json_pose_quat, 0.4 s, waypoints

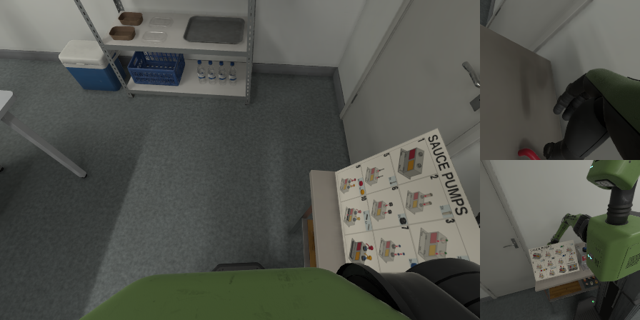R 236 -694 75, -11 -23 -97, 77 -63 7, 42, tips 15 18 125, 24 75 125, 6 75 125, -10 40 66. Base. Camera 117 -3 756, 50 -2 -87, -4 -100 0
{"arm": {"position": [0.236, -0.694, 0.075], "rotation": [0.083, 0.897, 0.422, -0.098], "gripper": 0.042, "thumb": [0.015, 0.018, 0.125], "index": [0.024, 0.075, 0.125], "middle": [0.006, 0.075, 0.125], "ring": [-0.010, 0.040, 0.066]}, "base": [0.000, 0.000, 0.000]}

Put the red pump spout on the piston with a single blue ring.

{"arm": {"position": [0.164, -0.728, 0.075], "rotation": [0.115, 0.929, 0.312, -0.159], "thumb": [0.015, 0.019, 0.125], "index": [0.023, 0.075, 0.125]}}
